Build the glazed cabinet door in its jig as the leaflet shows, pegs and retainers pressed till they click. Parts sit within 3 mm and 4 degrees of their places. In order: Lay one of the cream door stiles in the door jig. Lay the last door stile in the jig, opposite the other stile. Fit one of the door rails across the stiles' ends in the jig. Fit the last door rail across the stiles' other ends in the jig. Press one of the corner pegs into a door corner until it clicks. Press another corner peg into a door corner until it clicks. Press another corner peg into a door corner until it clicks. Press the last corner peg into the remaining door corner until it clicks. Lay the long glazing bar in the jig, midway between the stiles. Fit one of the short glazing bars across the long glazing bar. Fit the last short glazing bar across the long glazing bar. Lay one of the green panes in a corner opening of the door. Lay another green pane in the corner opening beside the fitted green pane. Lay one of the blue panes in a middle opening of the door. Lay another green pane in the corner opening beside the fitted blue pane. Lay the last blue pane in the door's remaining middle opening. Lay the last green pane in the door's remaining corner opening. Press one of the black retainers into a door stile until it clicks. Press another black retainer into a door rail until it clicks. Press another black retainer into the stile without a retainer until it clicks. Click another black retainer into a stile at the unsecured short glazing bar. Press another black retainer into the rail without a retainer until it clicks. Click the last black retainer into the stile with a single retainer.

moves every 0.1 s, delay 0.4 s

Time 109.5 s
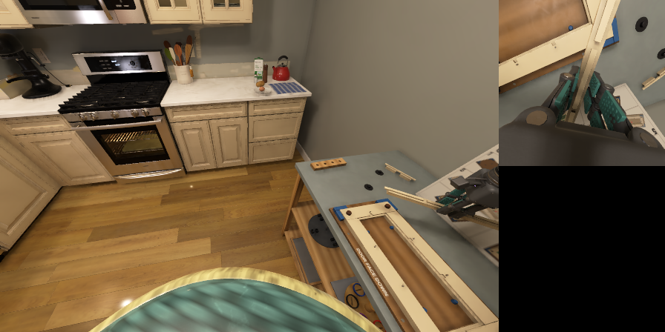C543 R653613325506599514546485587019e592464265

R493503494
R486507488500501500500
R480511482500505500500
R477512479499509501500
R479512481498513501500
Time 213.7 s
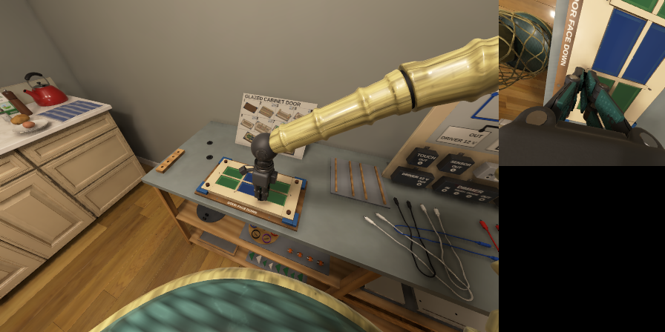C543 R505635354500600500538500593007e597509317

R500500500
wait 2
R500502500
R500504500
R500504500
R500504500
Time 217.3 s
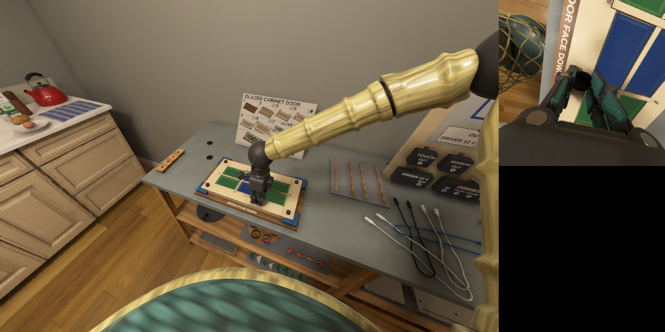C543 R504641355499600500538500593027e595512320

R499492500
R499497500
hold
hold
hold
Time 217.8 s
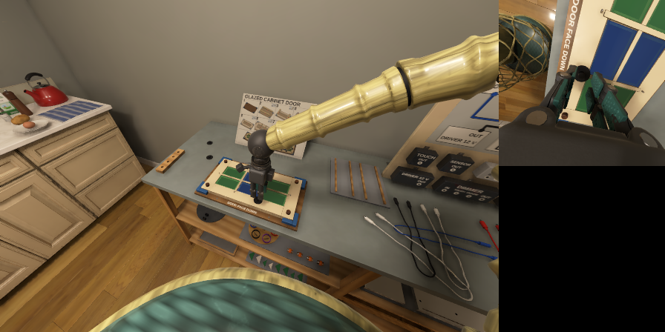C543 R504630355499600501538500593027e598507316

B500500495
B501500482
R501500499 B502500464
B502500449
R502499499 B502500441
B502500440
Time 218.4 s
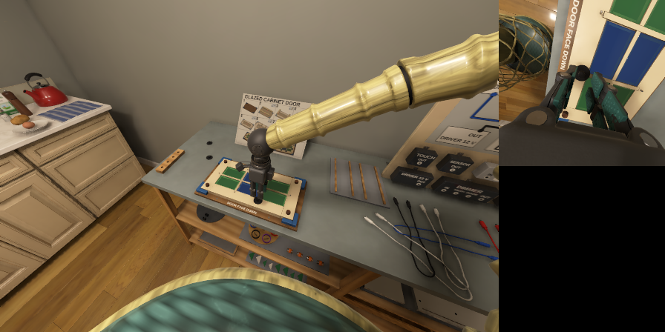C543 R504630355499600500538500593027e598507316

B502500445
B502500458
B501500476
hold
R497500501
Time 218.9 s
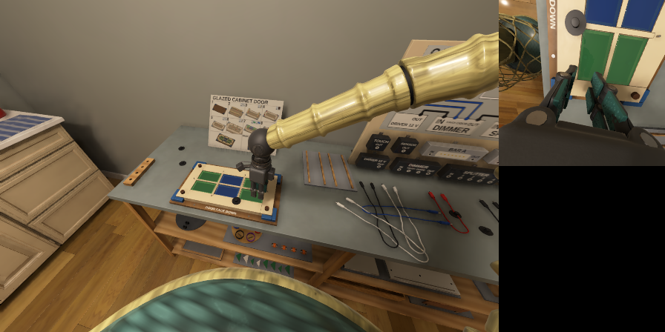C543 R504630355499600500538500593027e600507314

hold
R500500500
hold
hold
hold
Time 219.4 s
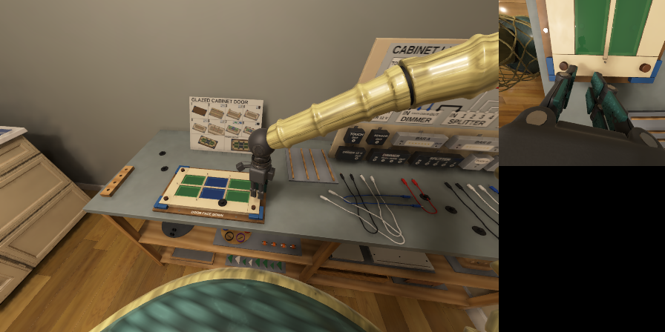C543 R504630355499600500538500593027e598507316

R508499499
R519499497
R533499495e528500484
R544499493e538501478
R553499492e545502472
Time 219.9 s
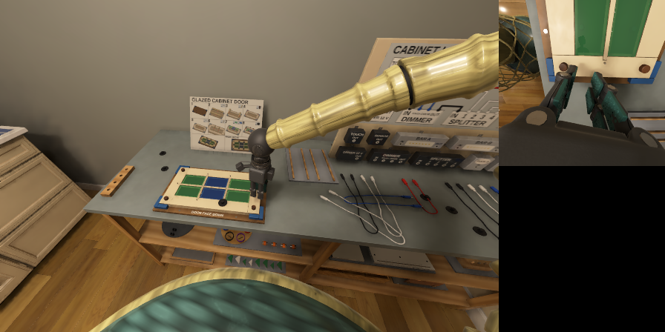C543 R505630355499600500538500593027e599507315

R558499491e547502467
R560500491e547504464
R561500491e546506461
R561500491e544507459
R561499491e542509458
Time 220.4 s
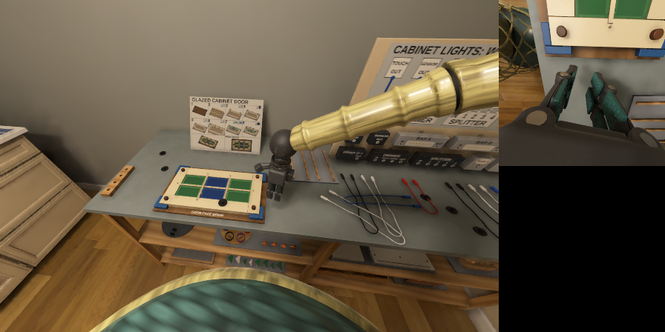C543 R523629352499600501538500593027e614507305

R561499492e540510457
R560500492e536511456
R560500491e533513455
R560500491e531515455
R561500492e529516454
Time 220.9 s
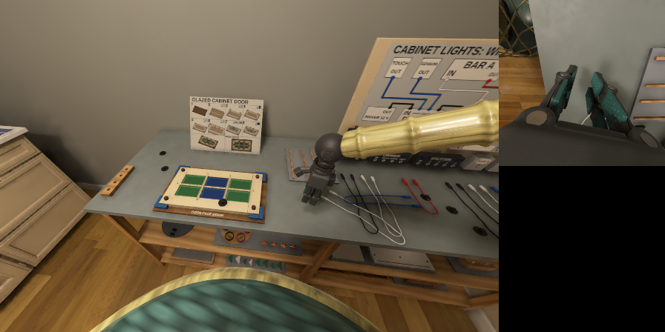C543 R560629347499600501538500593027e644512279

R561500492e526517455
R561499492e523517456
R561499492e520518457
R561500492e517519460
R561499492e515519461
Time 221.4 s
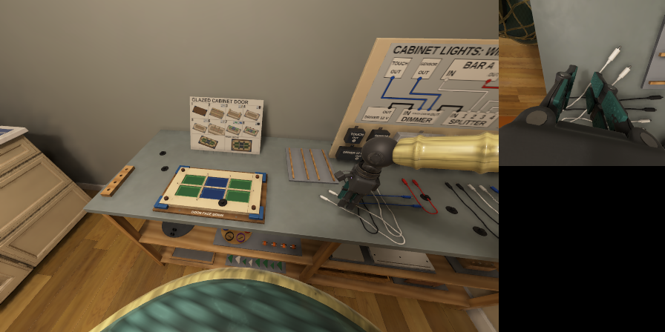C543 R590629343499600501538500593027e659519259

R561499492e513519464
R561500492e511519467
R561499493e509519470
R561499493e507518473
R561499492e506517476
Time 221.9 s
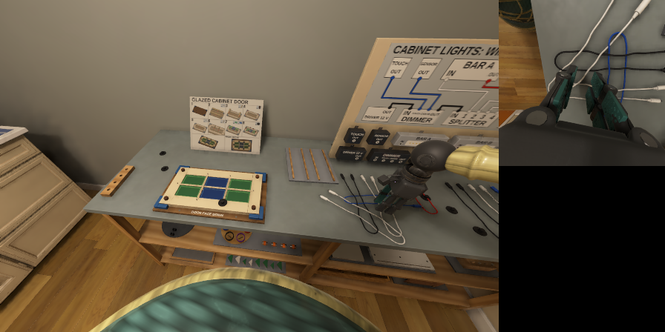C543 R626629337499600501538500593027e671532231

R561499492e505516479
R561499492e503512485
R561499493e502510488
R561498493e502510491
R562499492e502509494
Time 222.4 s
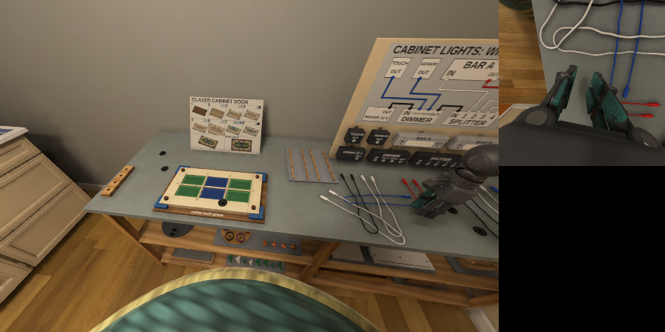C543 R659630333499600501538500593027e675543216

R562502492e502508498
R560506493
R553513494
R544519495
R530523496
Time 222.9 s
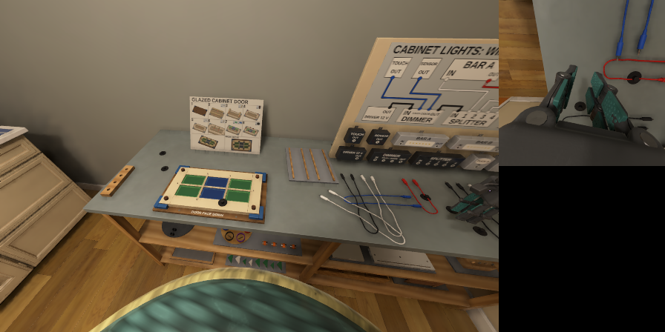C543 R689630329498600501538500593027e676548211

R516522499
R506516501
R500509501
R497502501
hold
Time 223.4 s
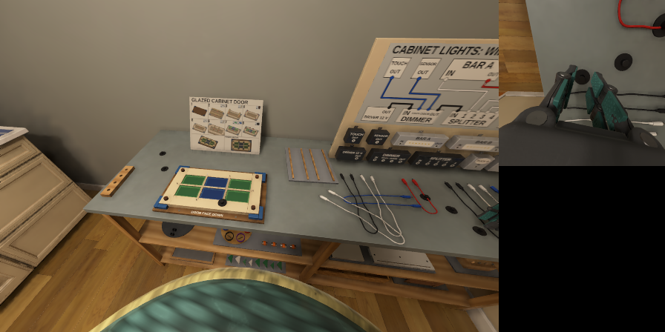C543 R715640325499600500538500592027e676551216

hold
hold
hold
hold
R497500500
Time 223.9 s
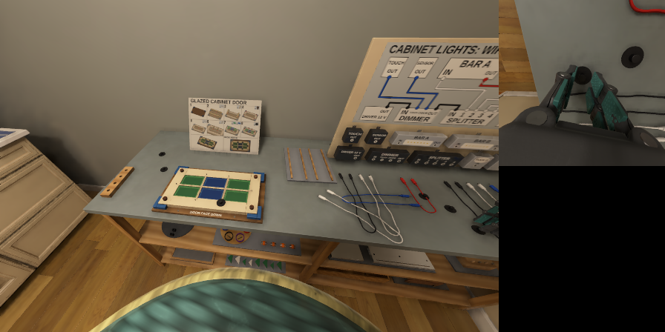C543 R714645326499600501538500592027e674551218

R497500500
hold
hold
hold
hold
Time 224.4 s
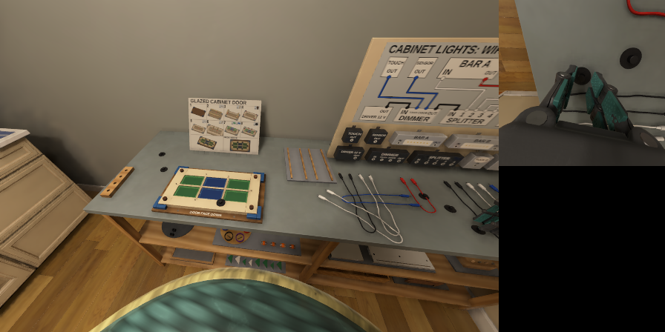C543 R713644326500600500538500593027e674551218

hold
hold
hold
hold
hold
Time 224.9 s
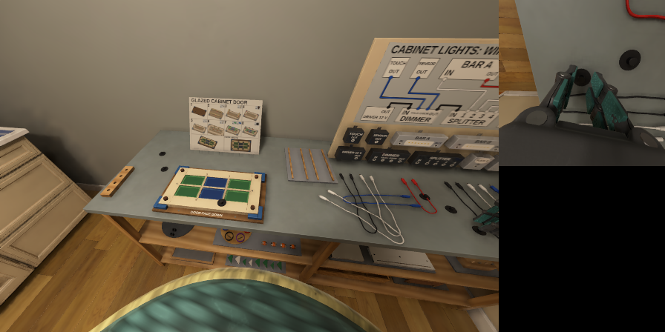C543 R715644326500600500538500592027e676551217

hold
hold
R501500499
hold
hold
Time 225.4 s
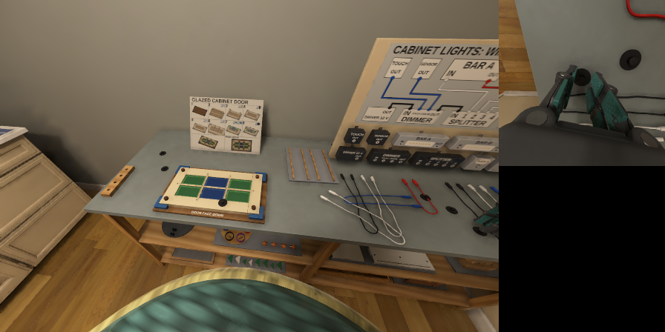C543 R716644325500600500538500593027e677551217

hold
R497505501
R497511501
R497512501e501507502
R497508501
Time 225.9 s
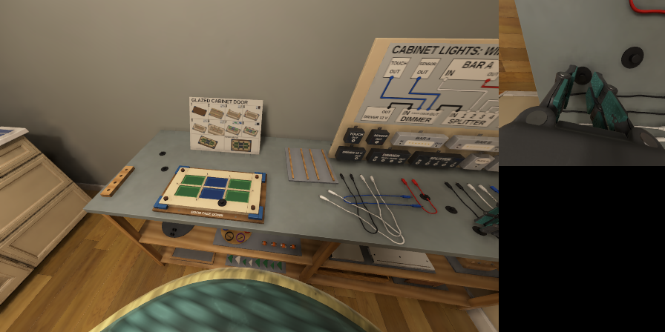C543 R716645325500600501538500592027e676551217

R498504500
hold
hold
R499499500500500499472
hold
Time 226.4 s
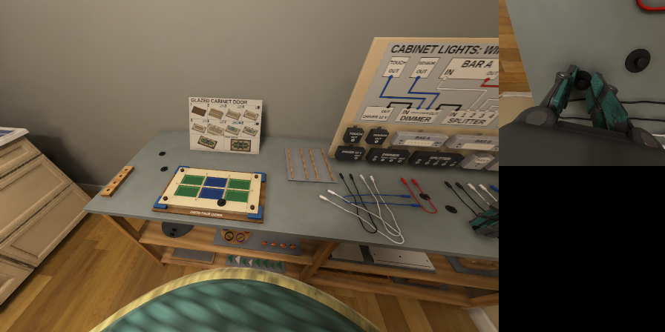C543 R715649326500600500538500592027e675552218

hold
hold
hold
R499500500
hold
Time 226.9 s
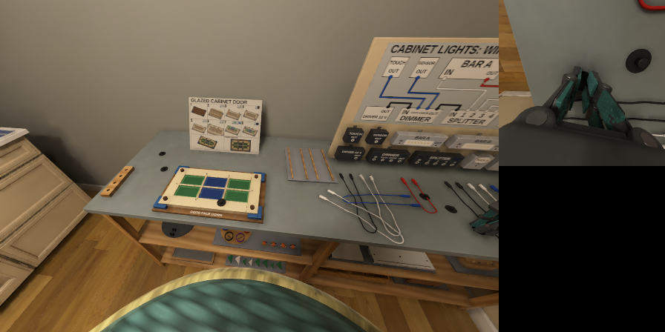C543 R715649326501600500538499593008e675552218

hold
hold
R500492500
R499482500
R493470501
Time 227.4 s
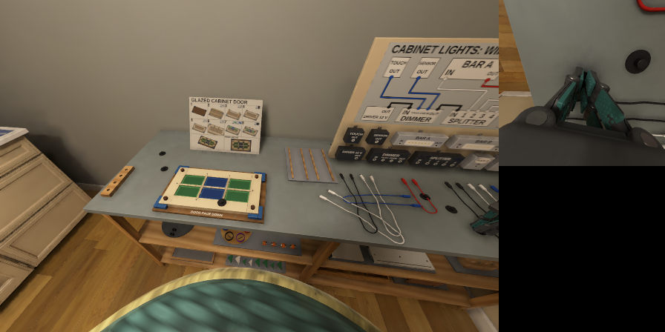C543 R715649325501600500538499592007e676552218

R484463502
R467463506e499494491
R451470510
R442481512
R437490512
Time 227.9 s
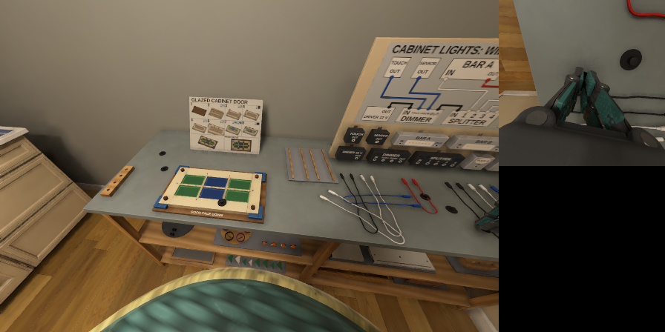C543 R714640326501600501538499592007e676550215

R435496512e499495506
R435498512
R435501512
R437501512
R438501512e496488519
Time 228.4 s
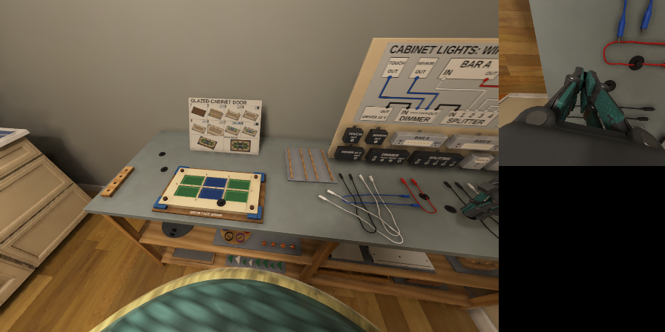C543 R685629331501600501538499592007e673545215

R440502511e495488522
R441503510e493485526
R440502511e491482530
R436500512e489481534
R435500512e487481537
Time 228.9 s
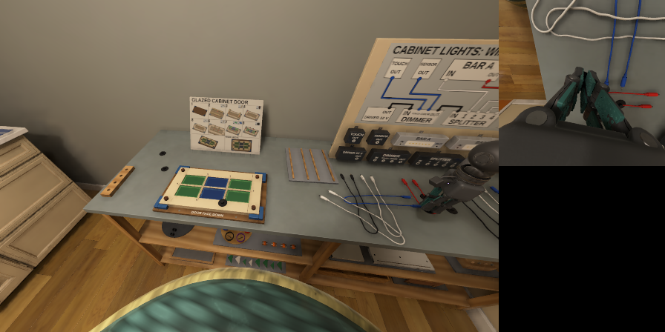C543 R657628337502600500538499593007e674538222

R436500512e485481538
R438501512e482482541
R439501512e480483542
R438500512e477483544
R436500512e474484546
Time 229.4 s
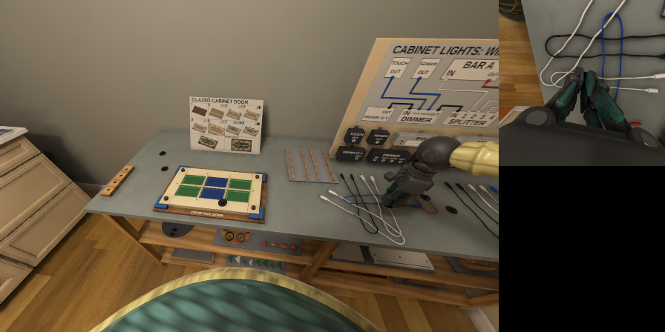C543 R621629343501600500538499593007e667526244

R437501512e472485545
R438501512e469487545
R438500512e467488545
R437501512e465490544
R437501512e463492543
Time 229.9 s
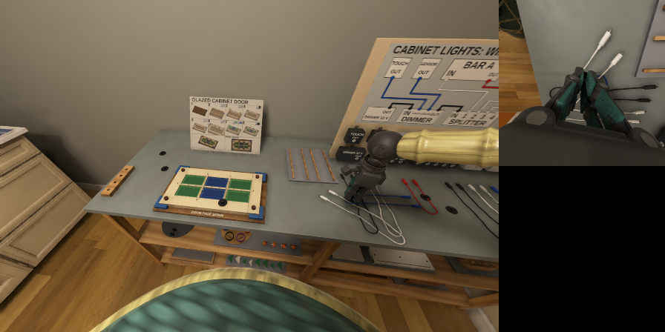C543 R591629349501600500538499593007e656518264

R437501512e460493542
R438500512e458494540
R437501512e456496539
R437501512e455498537
R437502512e452500536
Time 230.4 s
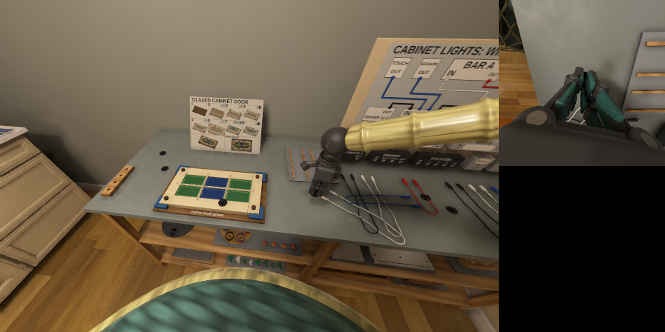C543 R555629356501600500538499593007e632510293

R438503512e453501532
R442506511e455504530
R448510510e459508527
R461514508
R474516505
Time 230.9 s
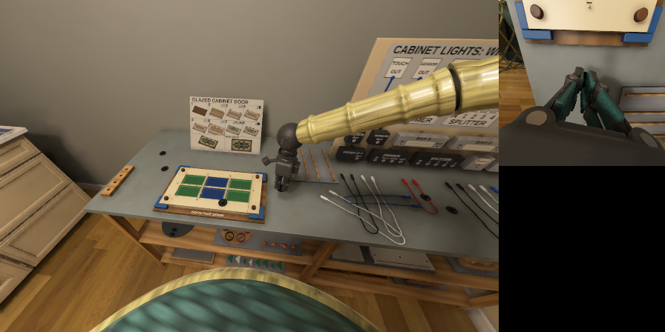C543 R521629363501600500538500593007e606509312

R486514502
R494510501
R498505500
hold
hold
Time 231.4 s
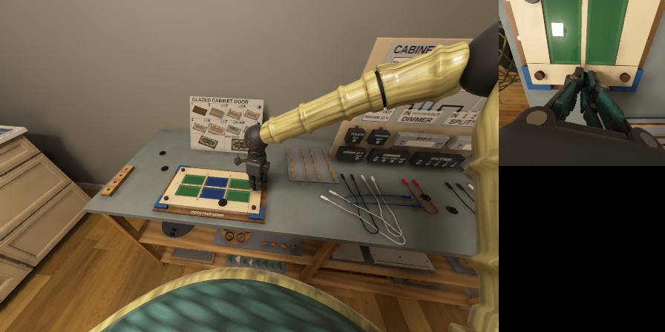C543 R501634367500600500538500593007e591512322

hold
hold
hold
R500500501
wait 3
R500500500
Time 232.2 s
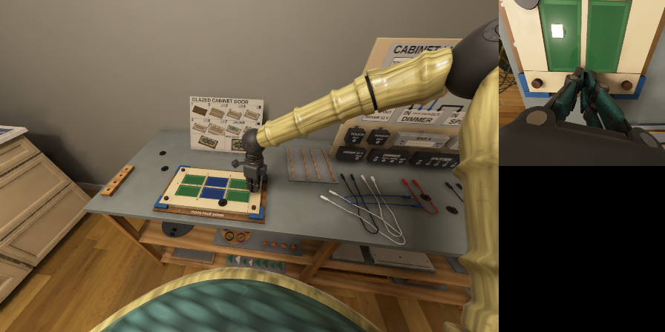C543 R499637367500600500538500593007e589513323

R500502500
R500504500
R500504500
R500504500
R500504500
R500503500
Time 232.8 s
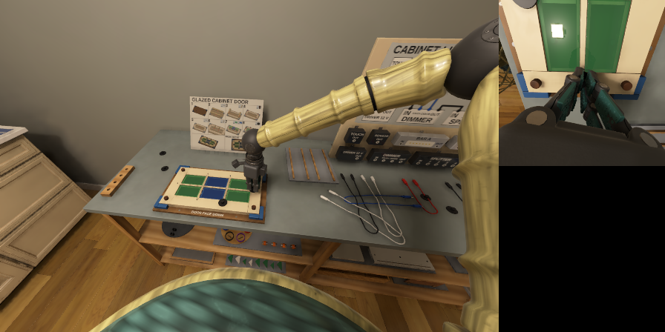C543 R499638367500600500538500593007e589514323

hold
hold
hold
R500501500
R500503500e503504502
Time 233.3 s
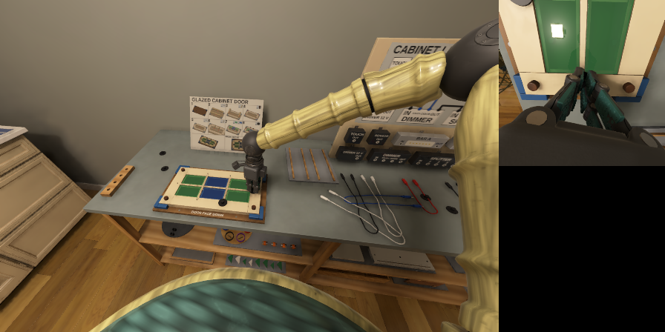C543 R499640367500600500538500593007e589514324

R500504500
R500505500
R500506500
R500508500
hold
R500505500
R500503500
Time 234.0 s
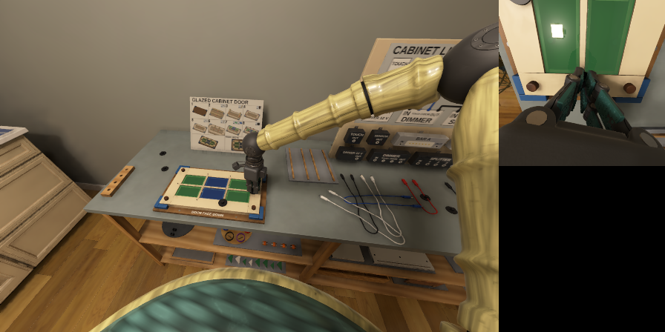C543 R499641368500600500538500593007e589516325

R500501500
R499500500
hold
hold
R500500500500500500520
hold
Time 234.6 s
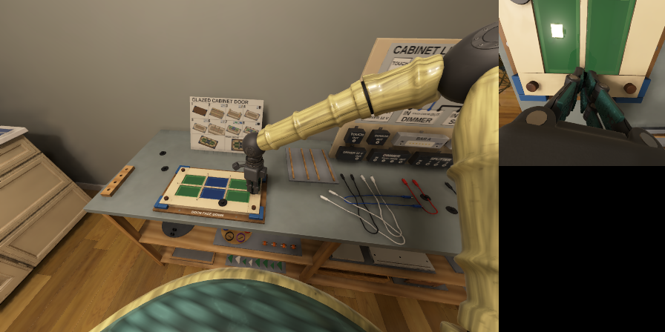C543 R499641367500600500538500593007e589515325

hold
hold
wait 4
R501495500
R503487500
R512480499e517491488
